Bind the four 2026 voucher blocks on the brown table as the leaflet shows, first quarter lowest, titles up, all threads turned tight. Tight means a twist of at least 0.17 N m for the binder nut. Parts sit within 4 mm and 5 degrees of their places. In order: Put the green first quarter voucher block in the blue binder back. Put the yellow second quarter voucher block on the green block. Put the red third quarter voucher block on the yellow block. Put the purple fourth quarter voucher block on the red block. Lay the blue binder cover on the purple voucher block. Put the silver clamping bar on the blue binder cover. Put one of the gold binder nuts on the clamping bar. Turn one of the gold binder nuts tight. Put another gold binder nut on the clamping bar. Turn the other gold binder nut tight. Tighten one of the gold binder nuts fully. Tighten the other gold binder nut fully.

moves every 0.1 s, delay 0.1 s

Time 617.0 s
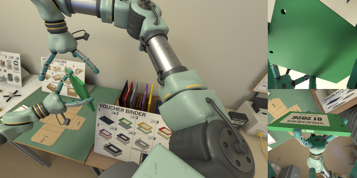C541 R436562356499600499525500403142t500391627i595555629m406554630e506516351 L439589353572499570473592529142t500592640i576457642m419454640e389577242 E451540

R548460493481513507500 L521468485496506482500t497477508
R554472491477518509500 L531455479493509473500t497477508
R553484490474521509500 L536448475490512464500t497477508m524523510
R549494489472524509500 L536445472488514458500t497477508
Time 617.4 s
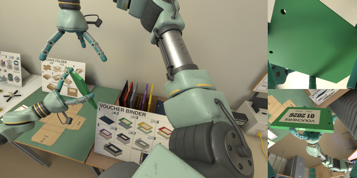C540 R449548354491598482514484402142t500391627i595555629m406554630e520514354 L445581349574490566490596526142t500592640i576457642m419454640e389578241 E451540

R542503491470526508500 L531449472486516454500t497477508
R535511493470528508500 L525455473485516452500t497477508i492504504
R529517497471527507500e555548506 L519465477484516452500t497477508
R524521500473526507500 L513477481483515453500t497477508m524524510
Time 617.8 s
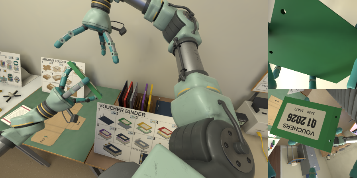C541 R462547351473586457490453412142t500391627i595555629m406554630e540527359 L455564341573463558540591508142t500592640i576457642m419454639e390585239 E451540

R520522502476523506500 L509488486484514458500t497477508
R515521503480519505500 L505498490486512464500t497477508
R509517502486513503500 L502503494490508474500t497477508
R504509501 Lt497477508
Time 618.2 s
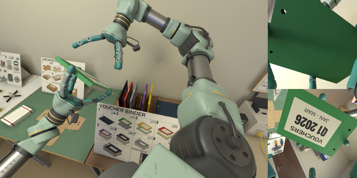C541 R469554351454570445473430434142t500391627i595555629m406554630e556541359 L458558336558441556578560484142t500592640i576457642m419454639e397599238 E451540

L499500497498502494500t497477508
L499498498t497477508
Lt497477508
Lt497477508
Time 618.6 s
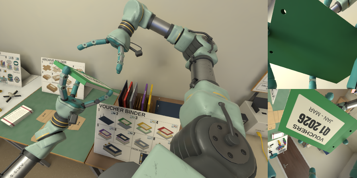C541 R470557352450565444470425441142t500391627i595555629m406554630e560544358 L458559336552436557584549478142t500592640i576457642m419454639e400604237 E451540

Lt497477508
Lt497477508
R501499497 Lt497477508
L501498498t497477508
